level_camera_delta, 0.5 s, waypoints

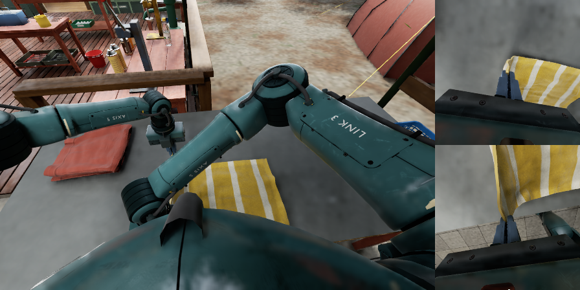R -132 510 127, -1 100 0, 99 1 14, 3. L -161 505 390, 2 100 0, 99 -2 14, 3. Base. Head -8 50. Camera 1430, 0 77 64, 100 0 0

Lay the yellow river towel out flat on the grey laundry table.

R499500500500500500497 L499500500500500500498 B500563500 E500500
